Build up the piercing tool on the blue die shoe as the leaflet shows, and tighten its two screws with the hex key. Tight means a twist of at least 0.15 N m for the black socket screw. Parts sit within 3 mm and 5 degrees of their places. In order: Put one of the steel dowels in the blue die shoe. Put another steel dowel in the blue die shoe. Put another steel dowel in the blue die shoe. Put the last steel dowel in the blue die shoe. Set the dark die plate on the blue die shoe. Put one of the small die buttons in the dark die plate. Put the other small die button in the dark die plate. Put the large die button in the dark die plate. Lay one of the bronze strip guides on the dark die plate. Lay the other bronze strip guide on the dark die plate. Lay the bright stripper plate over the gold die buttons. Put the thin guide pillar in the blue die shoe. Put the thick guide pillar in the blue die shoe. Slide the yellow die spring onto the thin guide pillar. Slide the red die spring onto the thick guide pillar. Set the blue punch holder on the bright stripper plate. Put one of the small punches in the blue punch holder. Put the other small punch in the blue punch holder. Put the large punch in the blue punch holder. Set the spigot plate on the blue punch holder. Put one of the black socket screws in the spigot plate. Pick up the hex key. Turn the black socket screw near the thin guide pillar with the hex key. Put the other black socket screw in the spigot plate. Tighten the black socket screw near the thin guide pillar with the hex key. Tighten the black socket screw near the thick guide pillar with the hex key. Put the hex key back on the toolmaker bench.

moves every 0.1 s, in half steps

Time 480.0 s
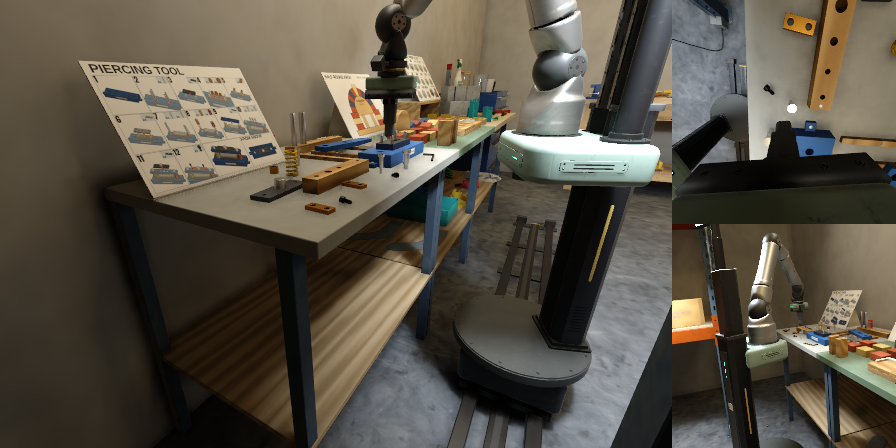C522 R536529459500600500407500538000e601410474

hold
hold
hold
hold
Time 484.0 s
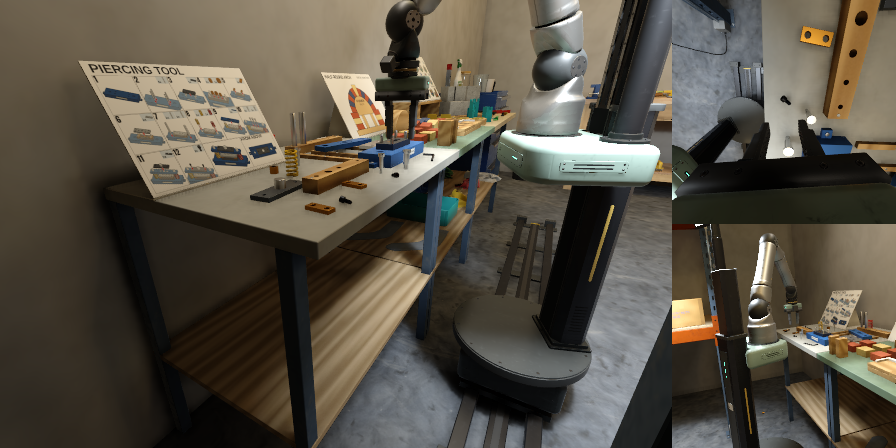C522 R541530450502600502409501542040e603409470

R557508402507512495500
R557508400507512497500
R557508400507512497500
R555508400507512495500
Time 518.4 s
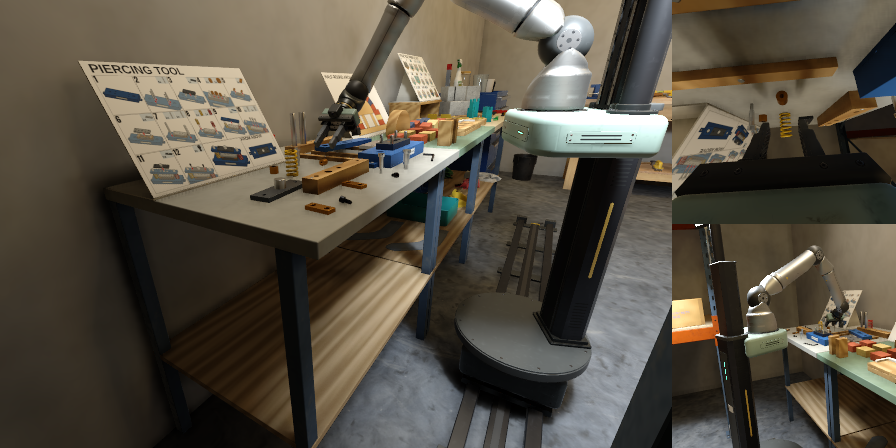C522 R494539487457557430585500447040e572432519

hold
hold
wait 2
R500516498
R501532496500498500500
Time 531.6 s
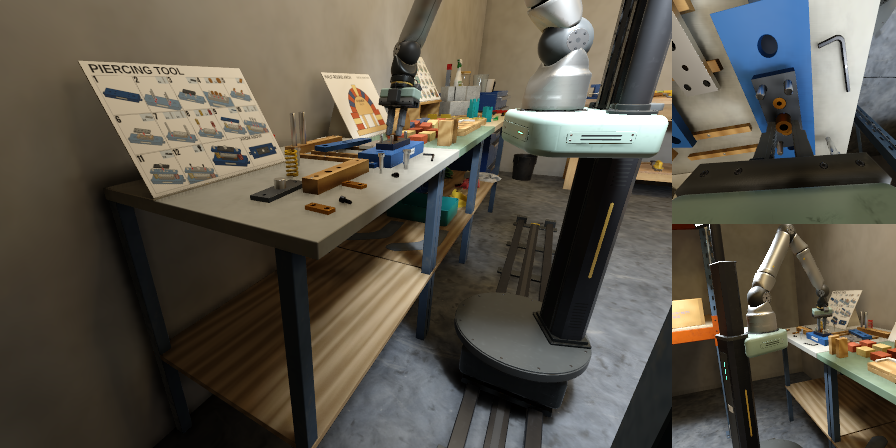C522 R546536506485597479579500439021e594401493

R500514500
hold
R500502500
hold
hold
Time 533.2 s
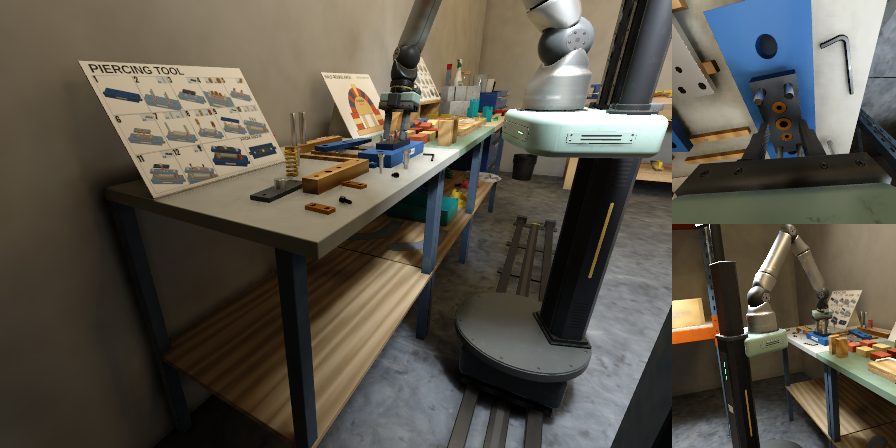C522 R546539506484597479579500439042e592402494

hold
R500496500
R498478498
R495458491502496500500
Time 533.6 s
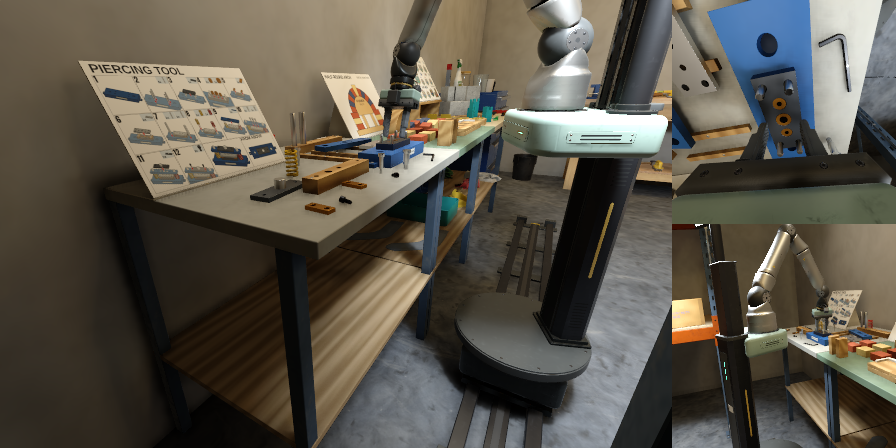C522 R546537506485597479579500439044e593401493

R484452461508478503500
R471458428512460504500
R462478411514450502500
R459496406514448502500
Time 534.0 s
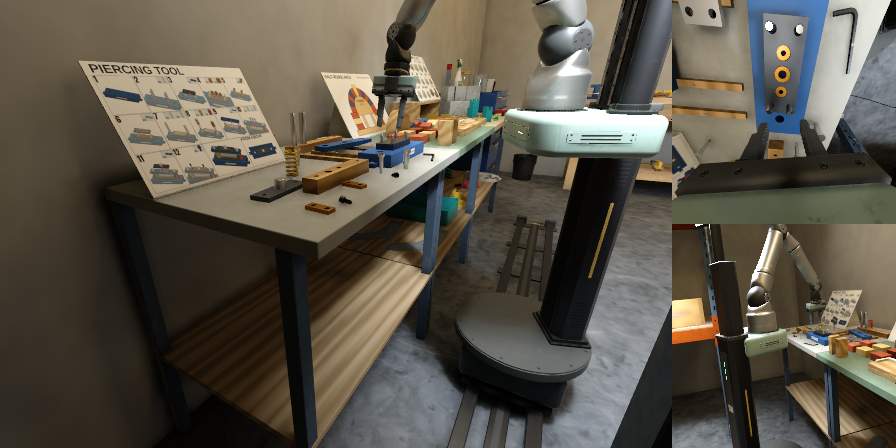C522 R541528492487598483592506462044e598398483

R457508404514446502500
R459512404514446502500
R459514402512446502500
R459514404510446502500
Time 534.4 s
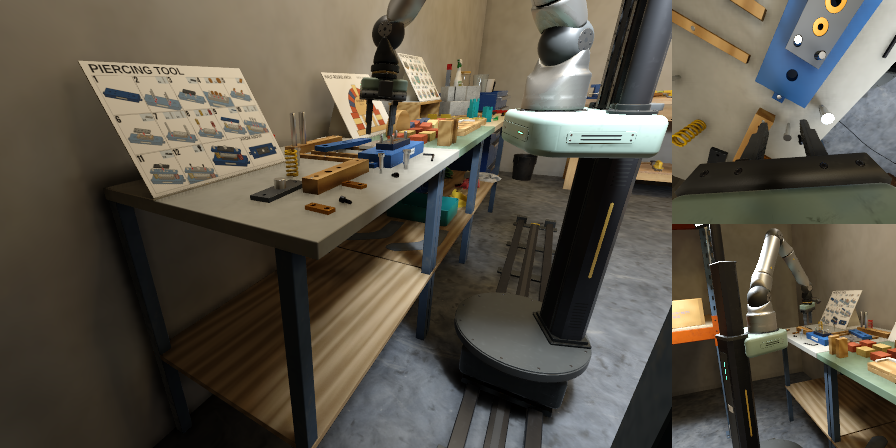C522 R531530471492599489600509504044e594403471

R459514404510446500500
R459512404510446500500
R459512404510446500500
R459514404511446498500
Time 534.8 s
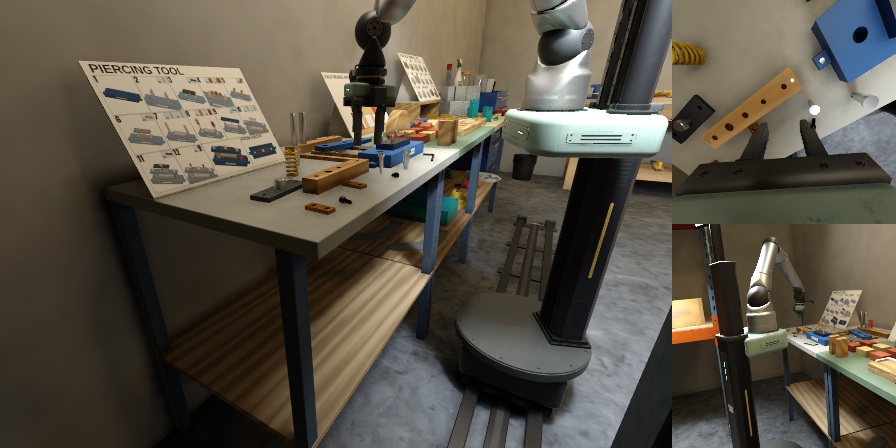C522 R522533450496600495589506545044e588411459

R459520404509446497500
R462526411507448497500e472556451
R472530437505462497500
R484530461502478498500
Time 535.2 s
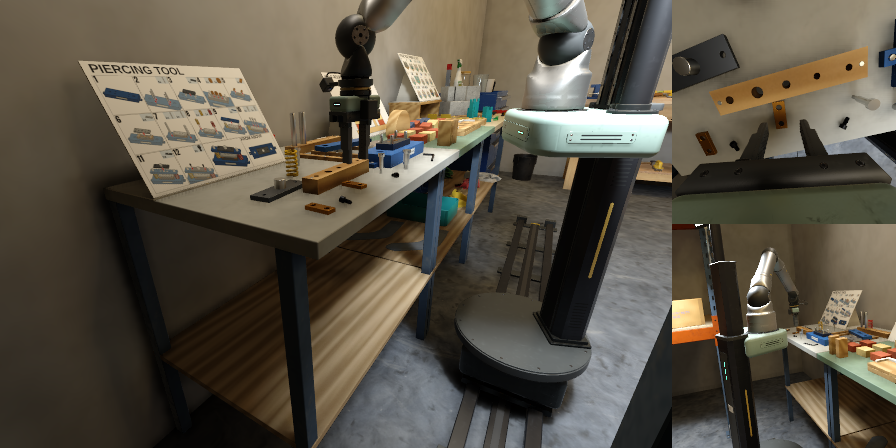C522 R514540430500600500565500576044e582423449

R494518485
R499506496
hold
R500500502500500500500
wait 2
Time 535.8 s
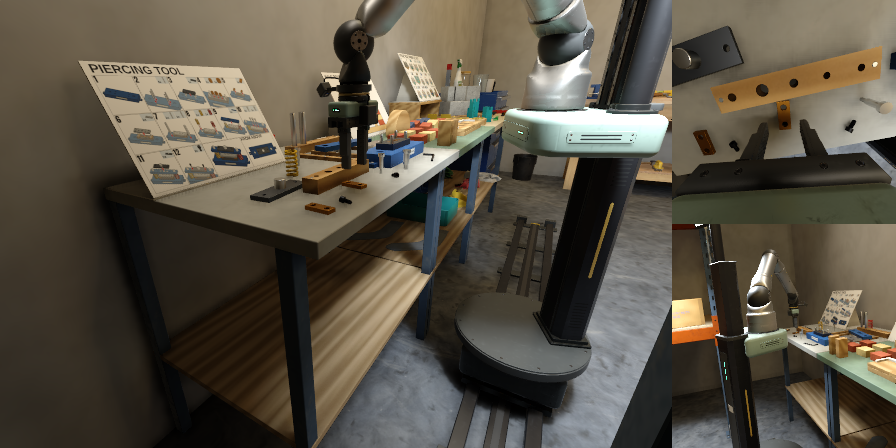C522 R514541429500600500564500577044e581425448

hold
R500514500
R502530500
R502542502
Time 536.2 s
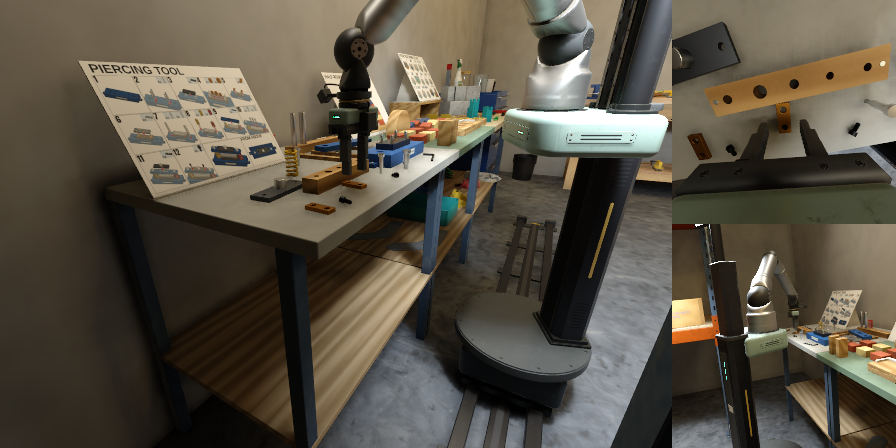C522 R514546429500600500564500577044e580427447

R500544502
R500534500
R500522500
R500510500
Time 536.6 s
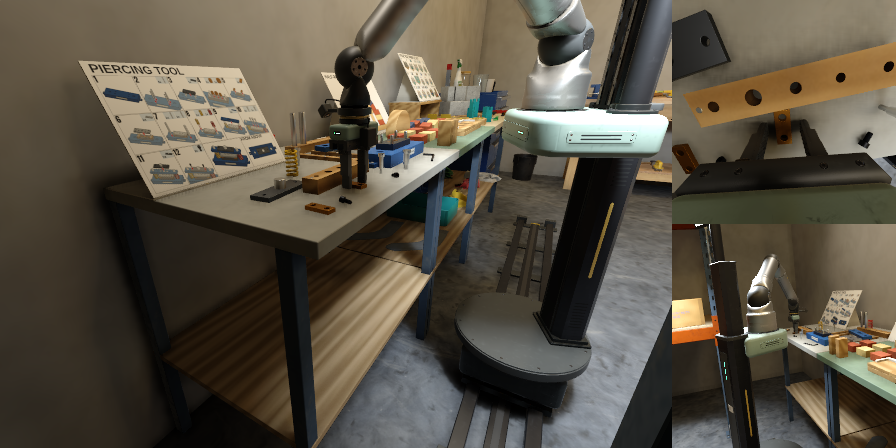C522 R514552429500600500564500577044e577431447

hold
hold
R500500500500500500460
R500500500500500500460
R500500500500500500461
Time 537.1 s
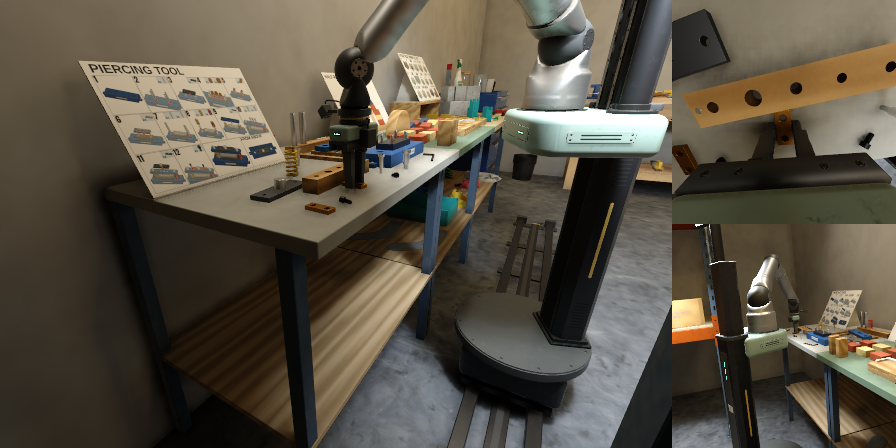C522 R514552429500600500564500577024e577431447

hold
hold
hold
R500476500500500500504
R501450504
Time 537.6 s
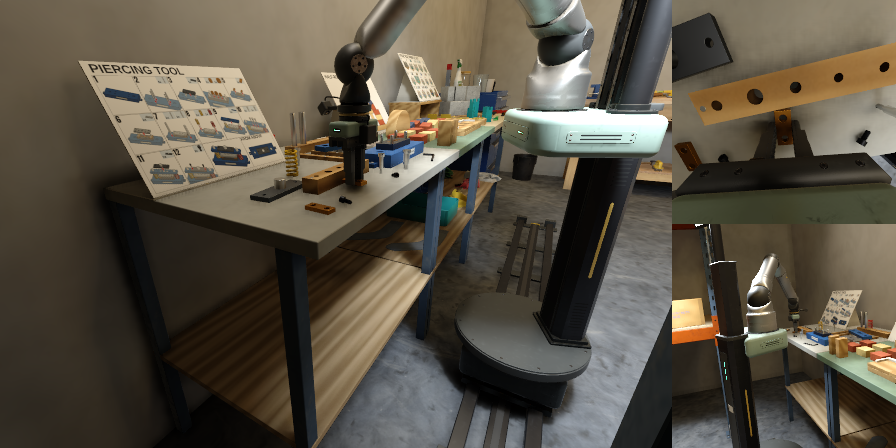C522 R514549429500600500564500577021e578430447

R508422515
R513408533500498500500
R523412558500496500500
R531434582500496498500
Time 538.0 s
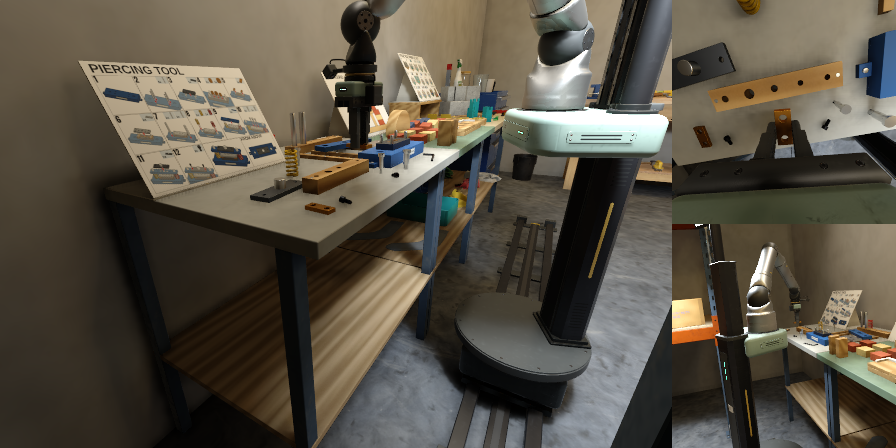C522 R518531439499600500562501578021e585416453

R539458598500494498500
R542478604500494500500
R541494606500494500500
R541506606502494498500
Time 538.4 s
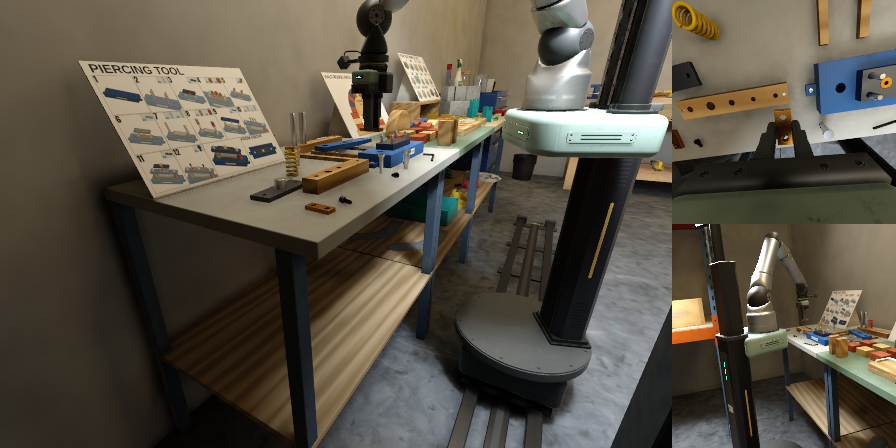C522 R526526459500600499559501581021e591406466

R543512606502494498500
R543514606500494500500
R541514606500494500500
R540514600500494498500
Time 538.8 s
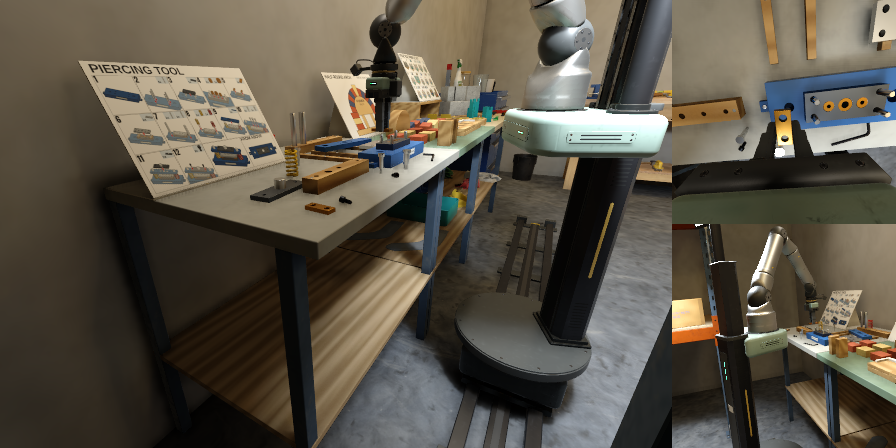C522 R536530486500600500554500584021e593402478

R532510576500494500500
R522506552
R510504526
hold
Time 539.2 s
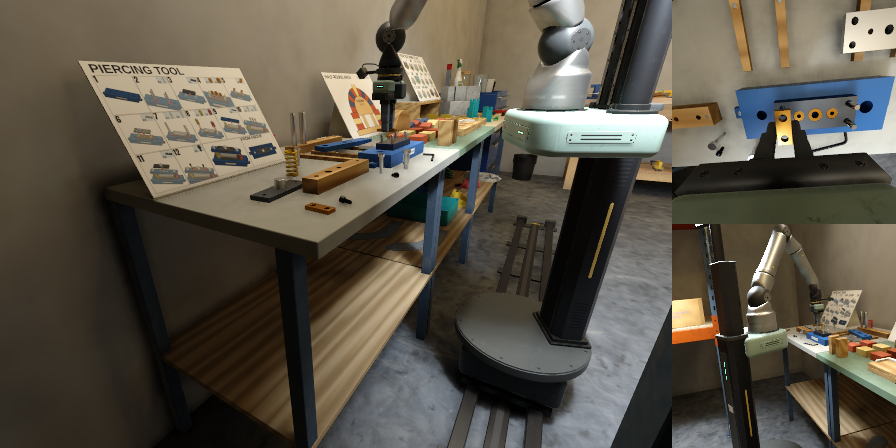C522 R540531496500600499553501585021e594400485

R500500500
hold
hold
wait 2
R498508500
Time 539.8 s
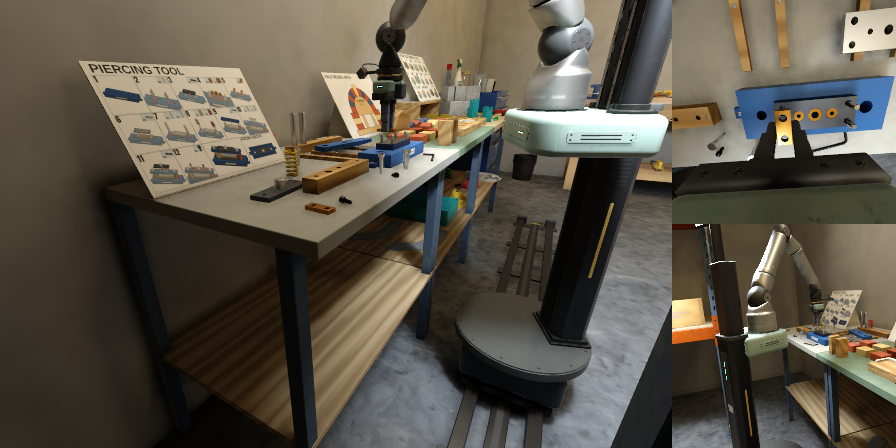C522 R540531496500600500553500585021e594400485

R498518500500500498500
R500518500
R500512500
R502506500
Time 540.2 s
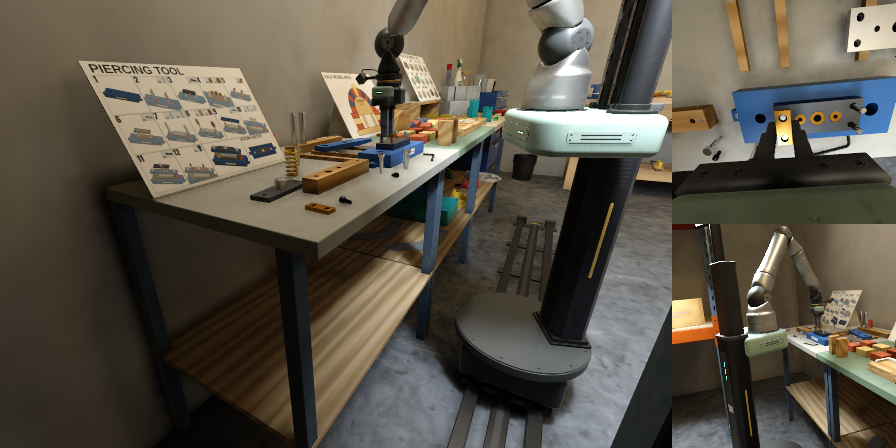C522 R540535496501600500553500585021e591402485

hold
hold
hold
R500512500
R500522500
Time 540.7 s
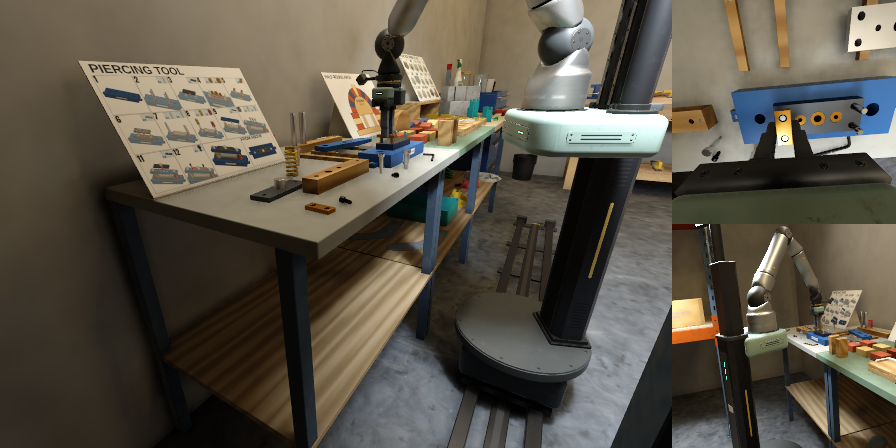C522 R540536496501600500553500585021e590403485

R498520500
R500514500
R500508500
hold
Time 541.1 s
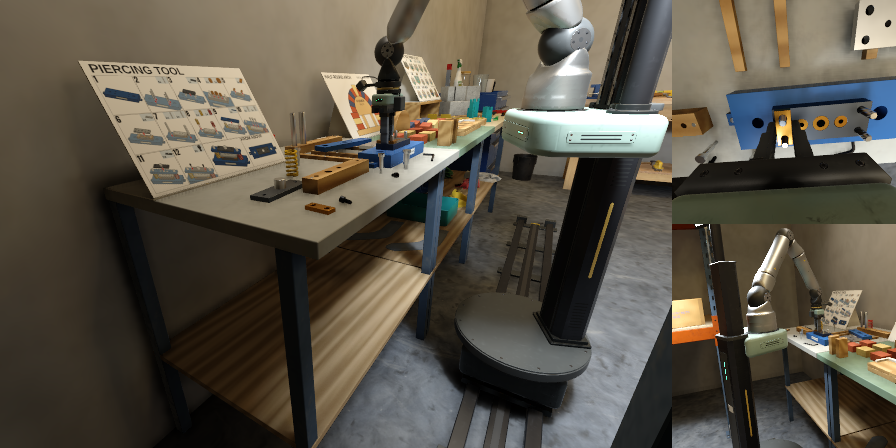C522 R540539496501600500553500585021e588405485

hold
R500502500500500500523
hold
hold
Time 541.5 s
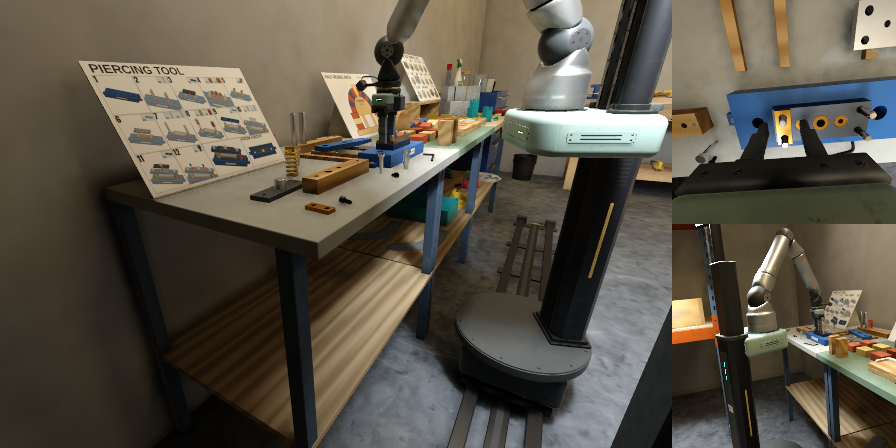C522 R540539496501600500553500585044e588405485

R500502500
hold
hold
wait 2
R500478498
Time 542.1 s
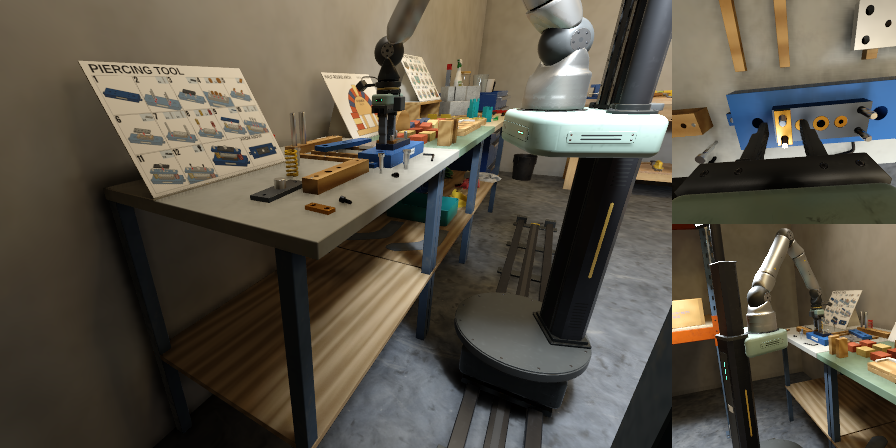C522 R540539495501600500553500585044e588405485

R499452496
R495428483
R484416463
R473432431500502500500
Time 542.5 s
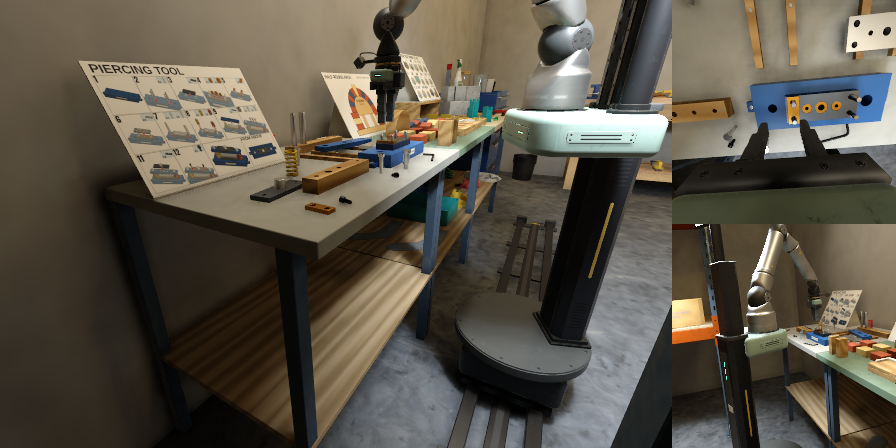C522 R537523489500600500553500585044e598398482

R461462406
R454492395500502498500
R455510391500502500500
R457522392500502500500
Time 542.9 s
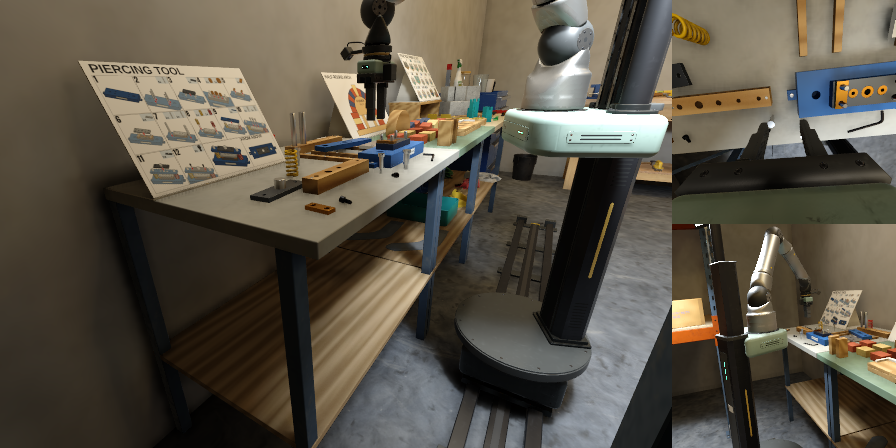C522 R529521469501600500554500584044e595401472

R457526394500502500500
R455528393500502502500
R455528393500502502500
R457528394
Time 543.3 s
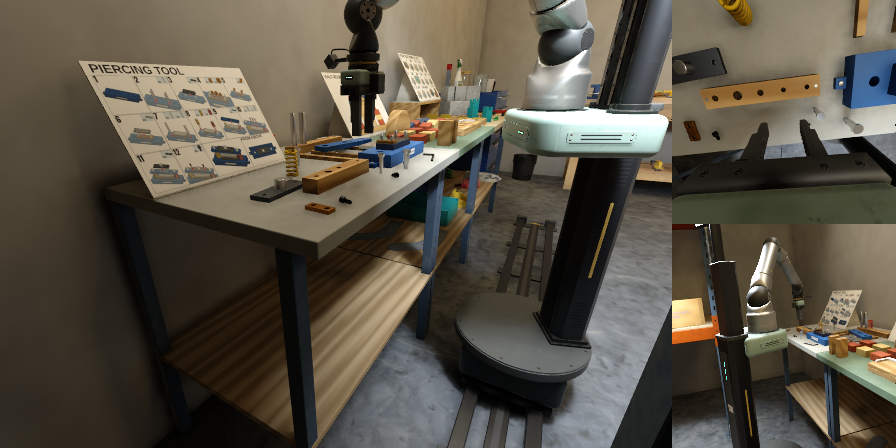C522 R518527442501600501556499583044e588411460

R456528396498502502500
R456528396498504502500
R454528395
R455530393500502500500
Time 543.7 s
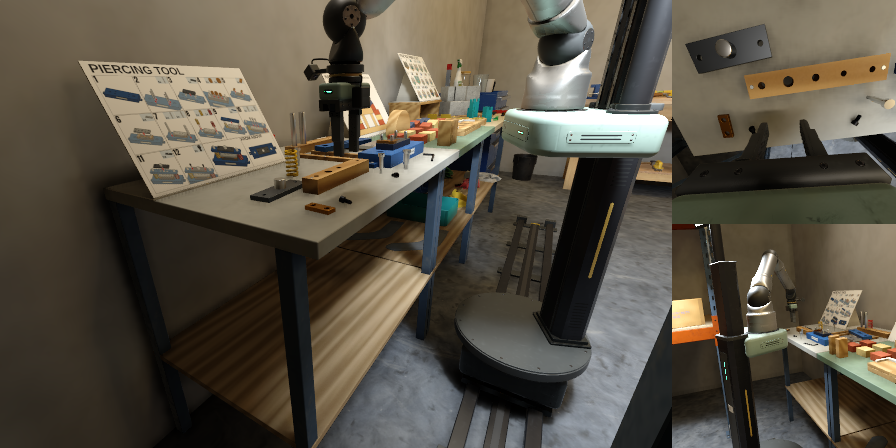C522 R509533421501600500557500582044e581425448

R457528394
R457528394500502502500
R458528400
R466522421500502502500
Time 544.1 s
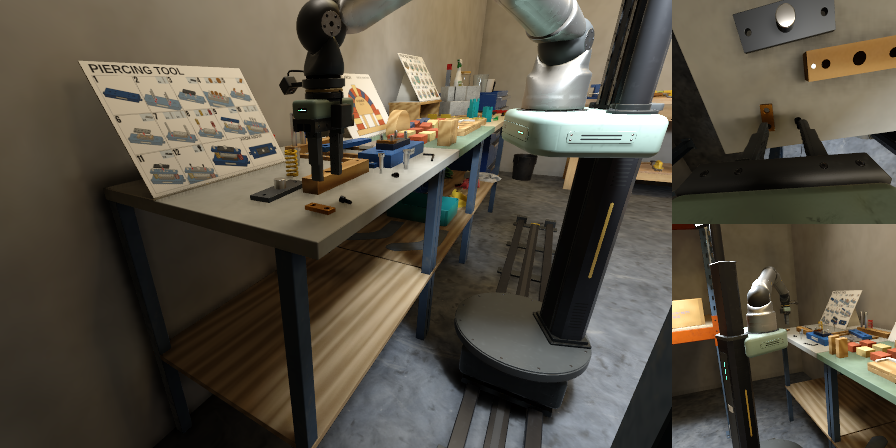C522 R499540396500600501559499581044e574447437

R476514447
R488506474
hold
hold
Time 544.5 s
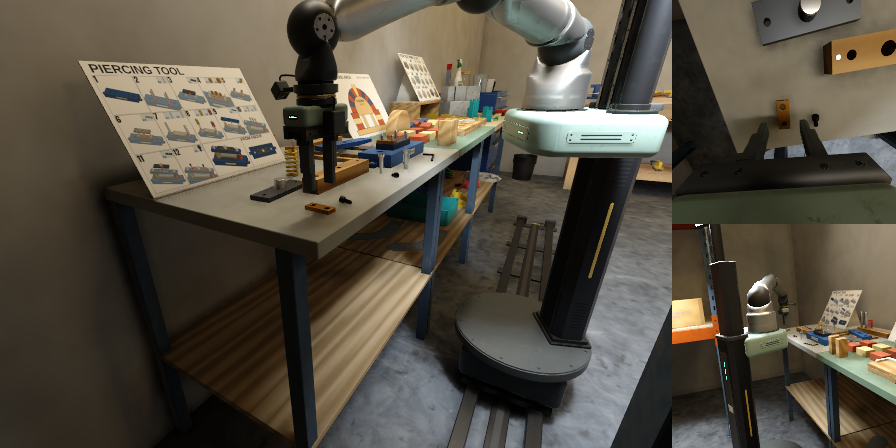C522 R497541391500600501559500581044e572458434

hold
hold
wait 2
R498516500
R498532500
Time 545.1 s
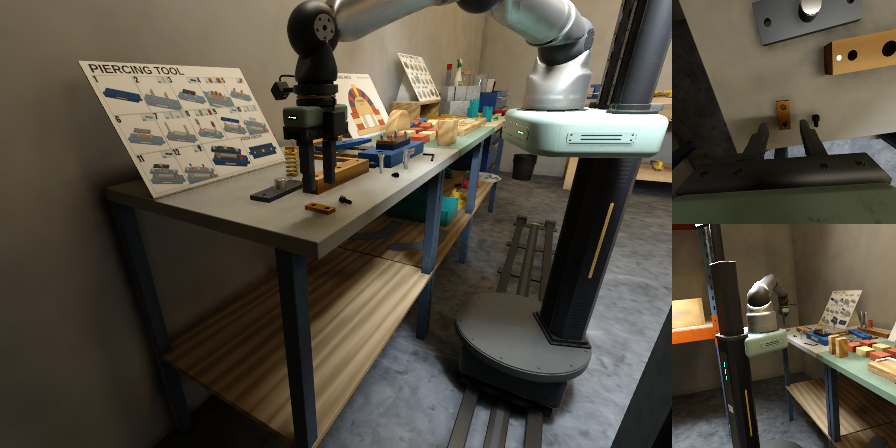C522 R497542391500600500559500581044e572459434

R498542500
R500542500
R500534500498502500500
R500522500
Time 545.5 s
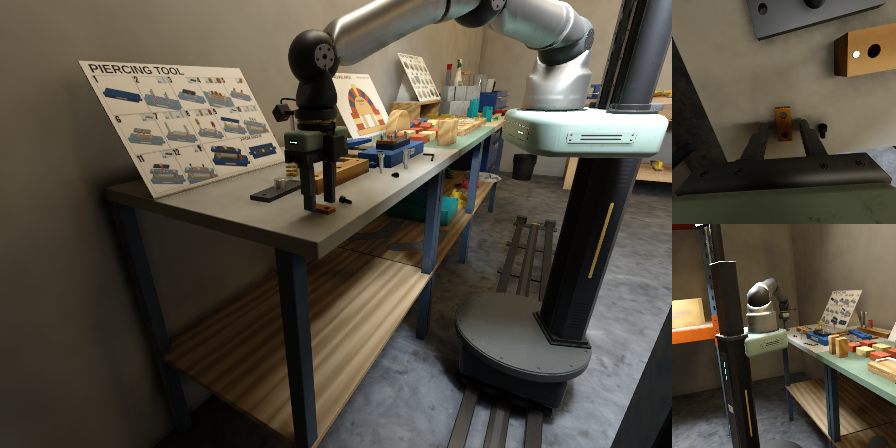C522 R497551391500600500560500580044e571464434

R500510500500500500500
R500504500
hold
hold
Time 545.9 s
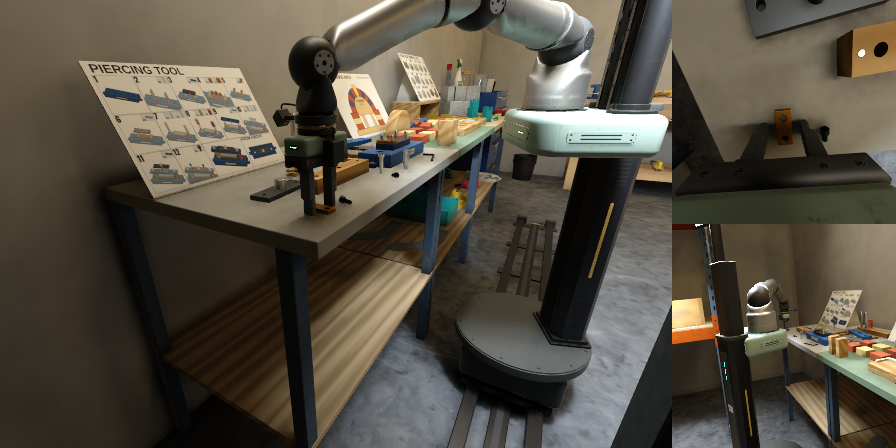C522 R497552391500600500560500580044e571466434

R500500500500500500460
R500500500500500500460
R500500500500500500471
hold
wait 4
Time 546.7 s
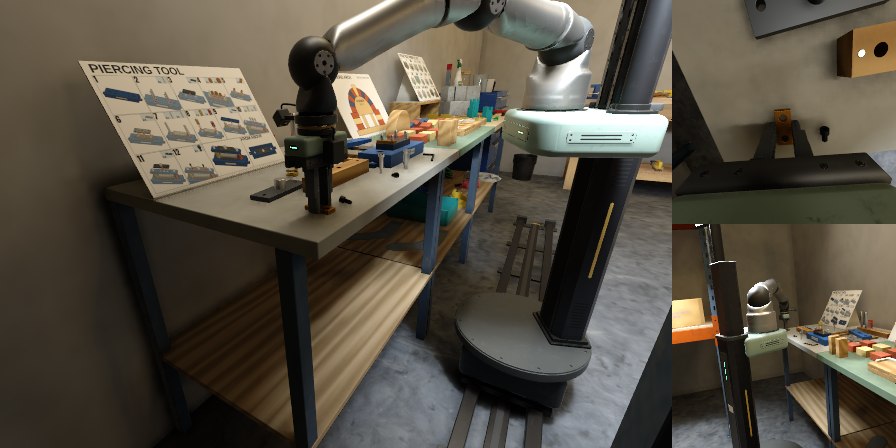C522 R497552391500600500560500580021e571466434

R501474504500500500504
R504448511
R518438539
R533444570500498500500
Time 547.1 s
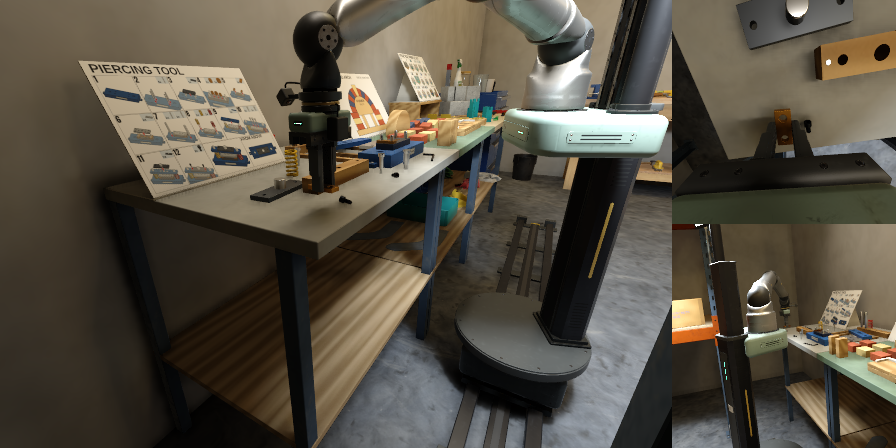C522 R499542397500600500559500580021e573453436

R541454594
R548472605
R551484612502498498500
R552486612
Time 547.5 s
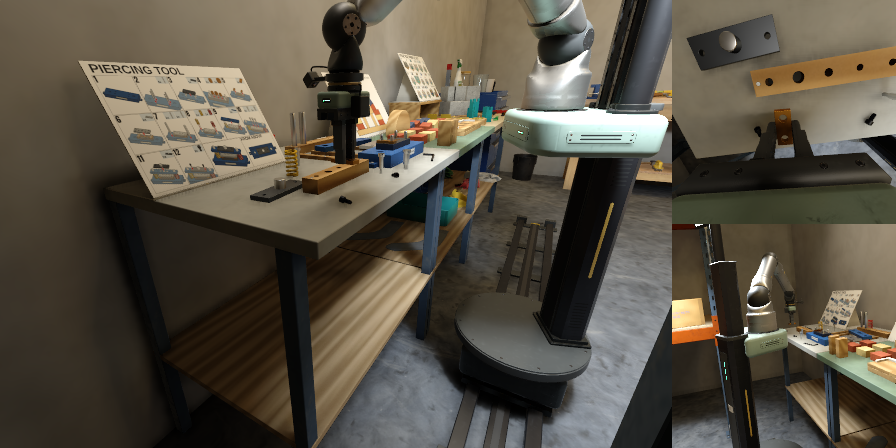C522 R508537417499600500558501581021e579429446

R550488614500498498500
R550488614500498498500
R550488614e526446549
R551488612502498500500
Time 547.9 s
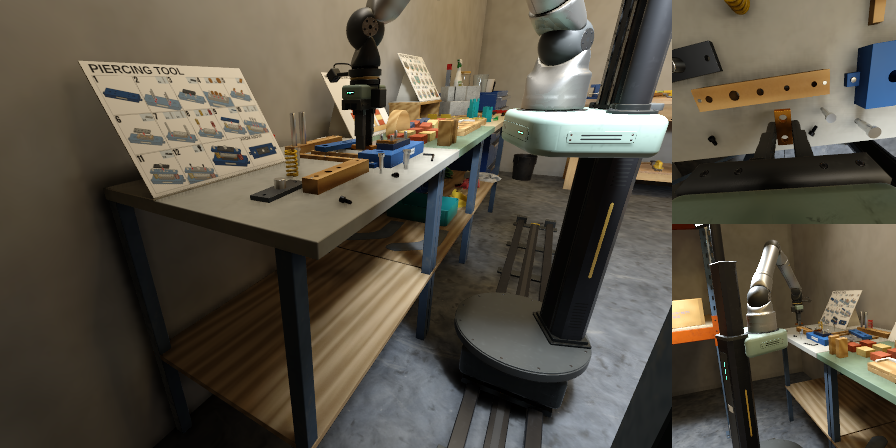C522 R520534443500600499557501582021e585414458

R551488610
R551488612500498498500
R551488612500496498500
R551488612
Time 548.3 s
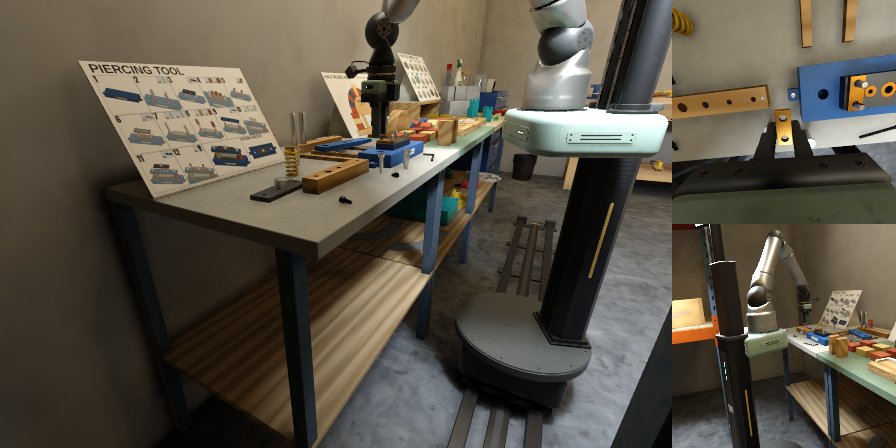C522 R533531471500600500555500584021e591405471

R551488612
R551488612500498500500
R551488612
R551490612502498498500
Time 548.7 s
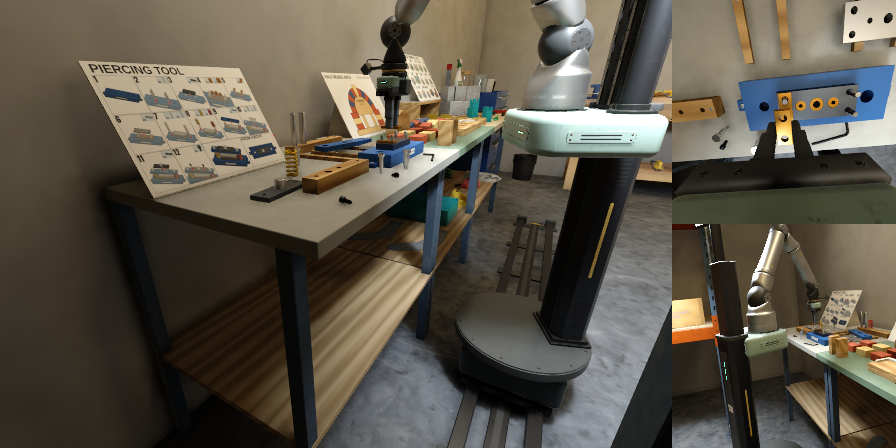C522 R544528496500600499554501584021e597398484

R551492612502498498500
R549496607500498500500
R539510585
R525522555
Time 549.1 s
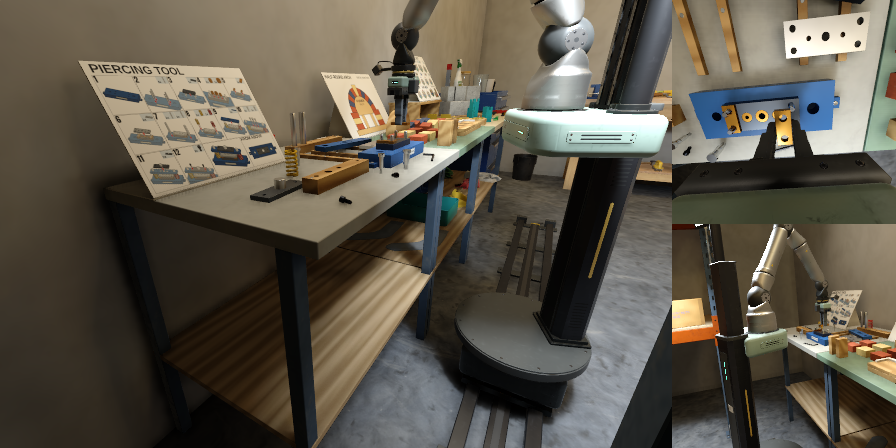C522 R553529517500600499553501585021e601396495

R512520526
hold
hold
hold
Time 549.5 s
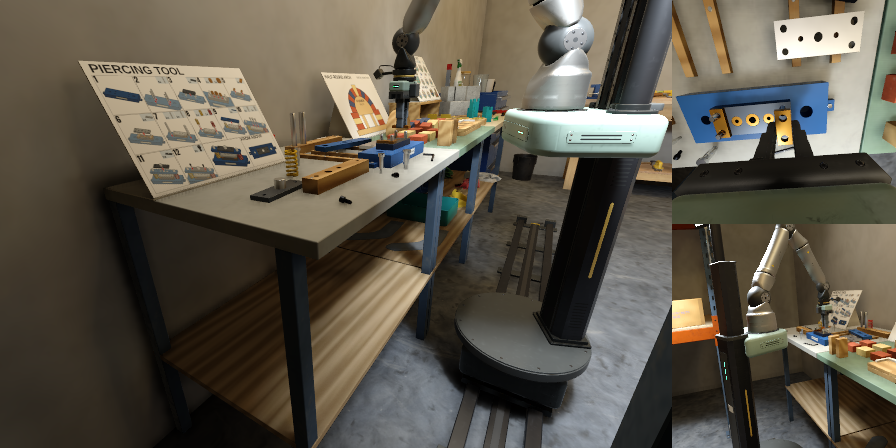C522 R554531518500600500553500585021e600397497

hold
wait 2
R500508500
R498518500
R498518500
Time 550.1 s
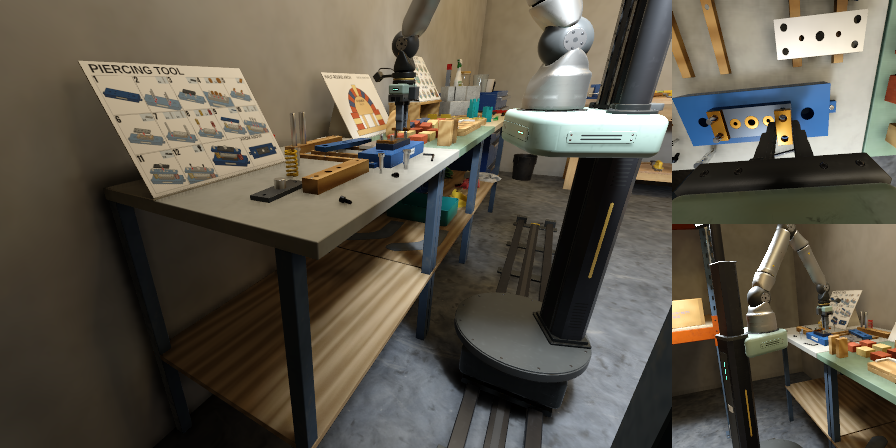C522 R554534518500600500553500585021e598398498

R500512500
R500506500
R500502500
hold
hold
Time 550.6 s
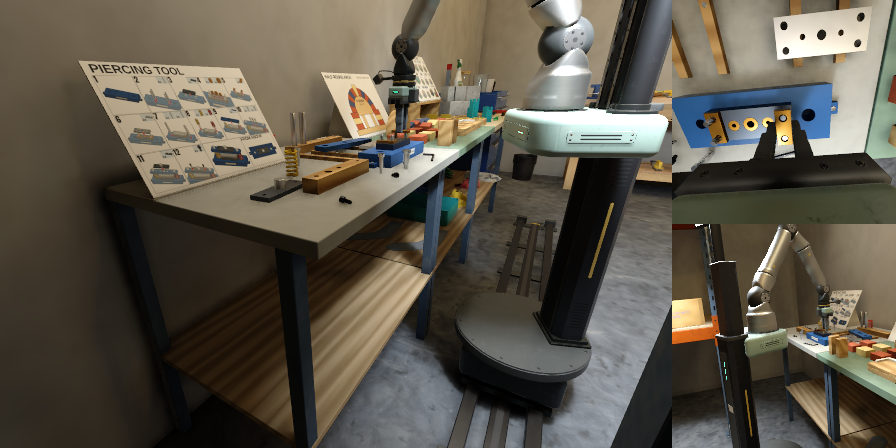C522 R554535518500600500553500585021e597399498

hold
R500510500
R500520500
R500520500
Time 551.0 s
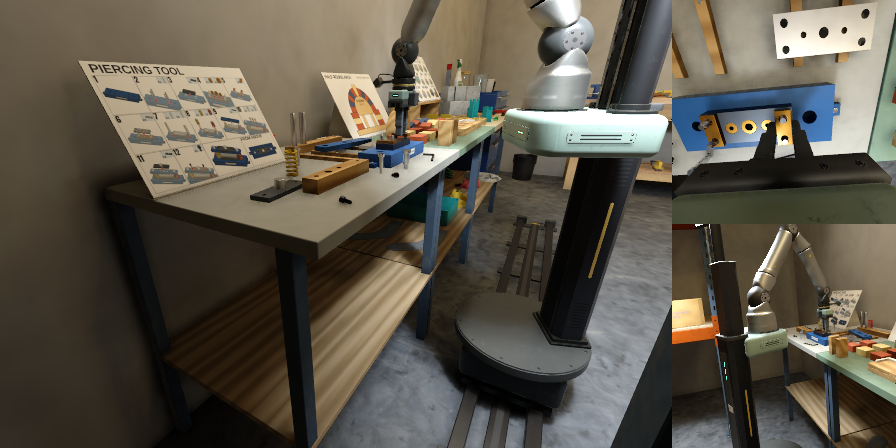C522 R554538518500600500553500585021e595400499

R500514500
hold
hold
hold
R500500500500498500540
